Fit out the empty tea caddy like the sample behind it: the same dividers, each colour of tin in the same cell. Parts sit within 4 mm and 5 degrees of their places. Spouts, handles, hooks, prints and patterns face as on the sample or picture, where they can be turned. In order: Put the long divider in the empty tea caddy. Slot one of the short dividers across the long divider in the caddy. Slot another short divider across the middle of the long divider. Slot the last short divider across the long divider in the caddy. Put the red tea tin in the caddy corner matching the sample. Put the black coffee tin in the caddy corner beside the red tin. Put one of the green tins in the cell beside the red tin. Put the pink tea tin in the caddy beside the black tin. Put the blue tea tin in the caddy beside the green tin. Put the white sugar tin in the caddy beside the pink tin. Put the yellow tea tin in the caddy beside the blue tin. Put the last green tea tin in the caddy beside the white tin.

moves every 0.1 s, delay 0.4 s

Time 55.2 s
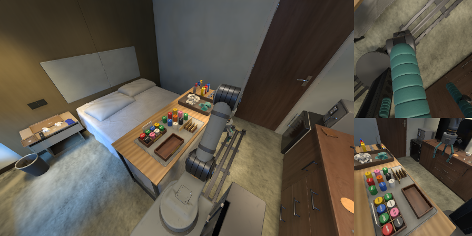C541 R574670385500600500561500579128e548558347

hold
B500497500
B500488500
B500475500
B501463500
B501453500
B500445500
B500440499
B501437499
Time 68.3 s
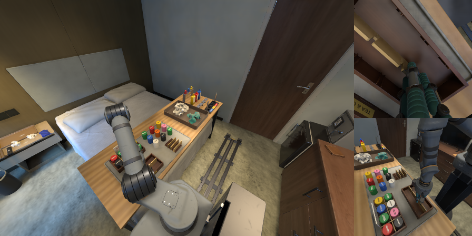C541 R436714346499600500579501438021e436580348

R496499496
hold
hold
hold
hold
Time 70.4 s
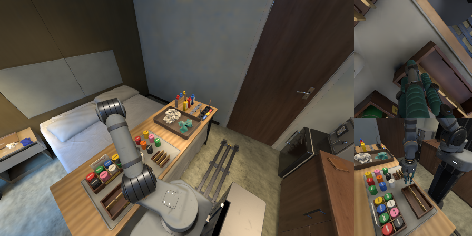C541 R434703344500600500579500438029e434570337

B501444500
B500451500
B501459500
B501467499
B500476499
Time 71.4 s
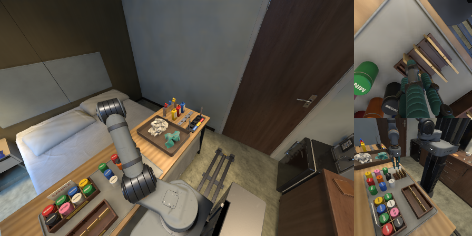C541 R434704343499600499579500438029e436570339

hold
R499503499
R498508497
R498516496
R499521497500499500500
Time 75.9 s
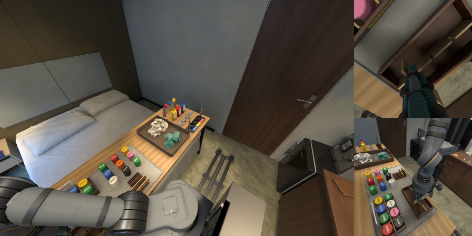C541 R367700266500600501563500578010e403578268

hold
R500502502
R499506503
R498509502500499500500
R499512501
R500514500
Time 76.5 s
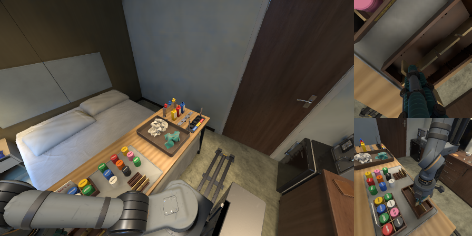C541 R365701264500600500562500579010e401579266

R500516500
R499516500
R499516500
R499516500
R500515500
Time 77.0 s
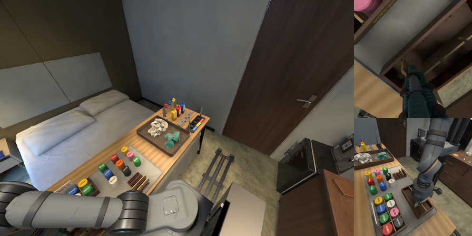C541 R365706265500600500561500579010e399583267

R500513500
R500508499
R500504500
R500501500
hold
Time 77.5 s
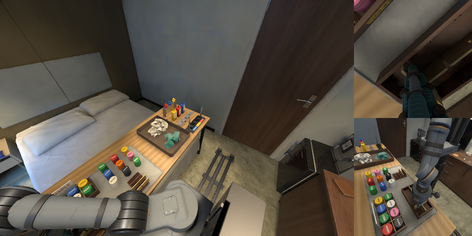C541 R364715265500600500561500579010e396590267

hold
R500500500500500500511
hold
hold
hold
hold
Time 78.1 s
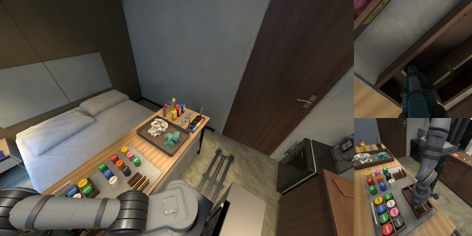C541 R364717265500600500561500579010e395592266

hold
R500496500
R500489500
R500478500500502500500
R501464500500505499500
R501454501500508499500
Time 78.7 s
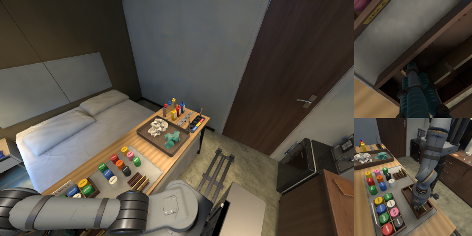C541 R364717265500600500561500579021e395592267

R500449502500511500500
R500447503500513500508
R499446504500513499500
R498447506500513499500
R496448509500513499500
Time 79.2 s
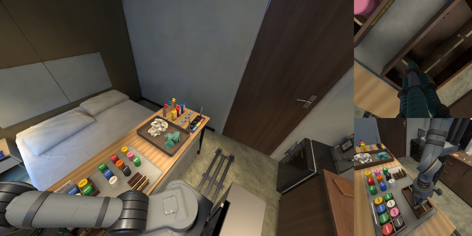C541 R364702265500600500566500575021e401581267

R494453515500513499500
R492462521500511499500
R489476527500510499500
R487490530500509499500
R488499528500507499500
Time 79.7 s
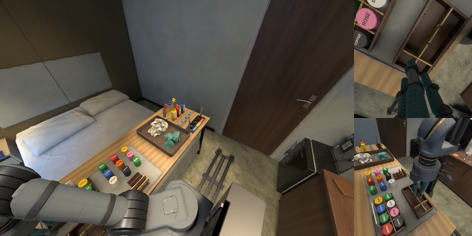C541 R363673268499600500582501557029e413565269

R491501520501504500500
R495500511
R498499504500501501500
R500500500
R500501500500500500500
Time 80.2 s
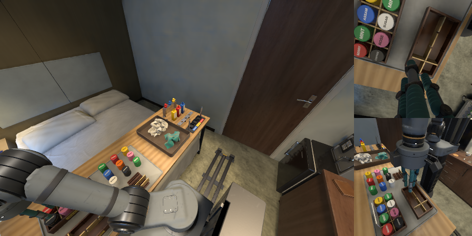C541 R358662281500600499591500542029e412565278

hold
hold
hold
hold
R500500499
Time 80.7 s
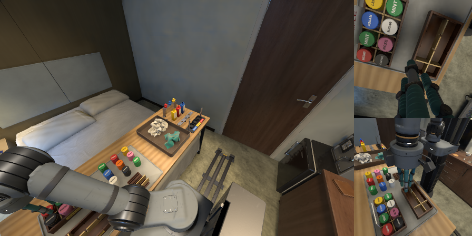C541 R356662284500600500592500540029e411566279

hold
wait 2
R506500504500502500500
R514500509500504500500
R526499517500508500500
R537499524500511500500
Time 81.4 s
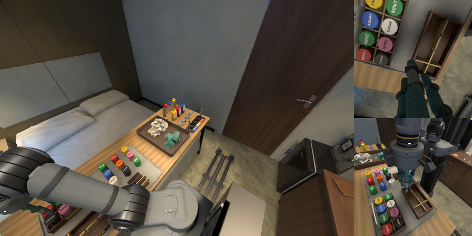C541 R356662284500600500592500540029e411566279

R543500528500513500500
R546500530500514499500
R547500530500514499500
R547501530500514499500e528488508
R547502530500514499500
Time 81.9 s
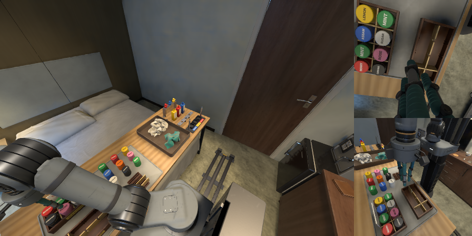C541 R367662291499600500595501530029e419559282

R547502529500514499500
R546504530501514498500
R546507531500514498500
R545511530500513499500
R545514529500514499500
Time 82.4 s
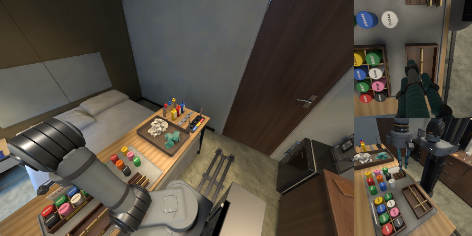C541 R392662307499600499600501504029e435551288

R543519528500514499500
R540525526501514499500e502506525
R537532524501514499500e497513528
R533537521500513499500e497519533
R526543517500513499500e496527536
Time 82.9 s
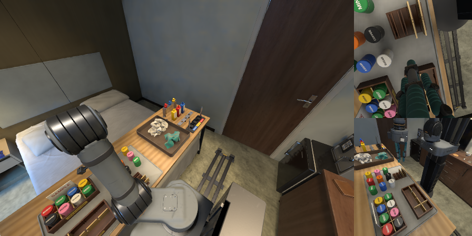C541 R417667323499600499597501478029e446548296

R519547514501513499500e495532536
R512545509501512499500e495534529
R506539505501510499500e494532522
R502528502502507500500e494524513
R500517501501505500500e496515504
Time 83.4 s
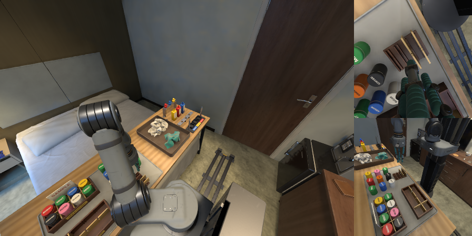C541 R436685335499600499588500453029e446556314

R499507500e498508500
R500502500
hold
hold
R500506500
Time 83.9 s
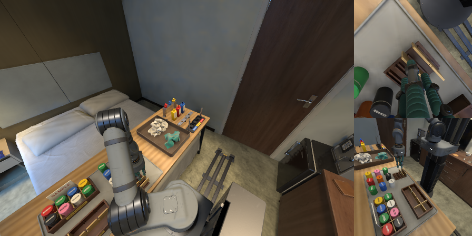C541 R440703337500600499579500439029e444571325

R500514500
R499523501
R499527501
R500522500
R500513500501500500471
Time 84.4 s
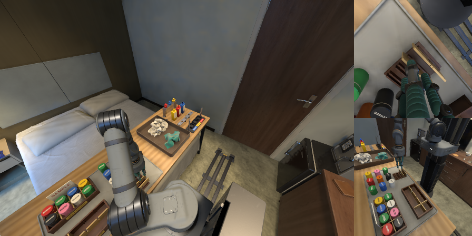C541 R440704337500600500579500439029e444572326

R500506500
Re504504490
R500501500
Re505502489
Re505502489
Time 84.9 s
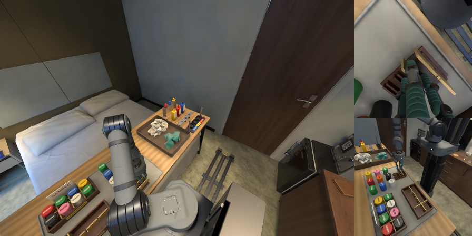C541 R440715337500600500579500439027e442582331

Re505502488
Re504502490
Re504501491
Re504501492
Re504501492
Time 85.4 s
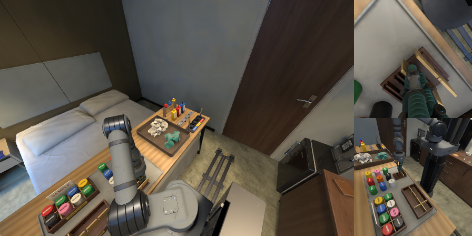C541 R440716337500600500579500439010e442583331

Re504501491
R500497500
R500491500
R499483499500499500500
R499474498500497500500
R493473492500493500500
R485478485499487500500
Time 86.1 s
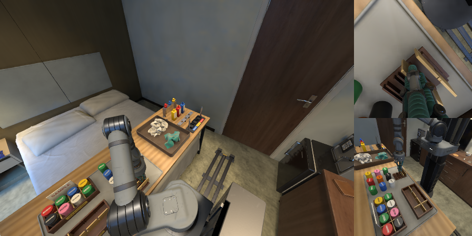C541 R440716337500600500579500439010e442582331

R477485478500483499500
R473490475500481499500
R473494475500481500500
R473496475500482500500
R473498475499482500500
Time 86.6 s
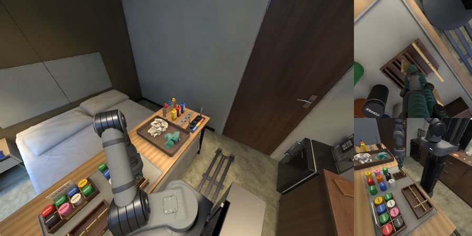C541 R436704334500600500585500448010e440571324

R472499475499482500500
R472500474500481501500
R473500474500481501500
R473499475500482501500
R473499475499482500500e478499485
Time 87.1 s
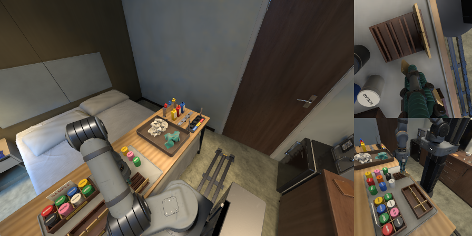C541 R422700321501600500598499480010e430568309

R472500474499482500500
R472501476499482501500
R473500474500482501500
R474499474500482500500
R473500475500482500500
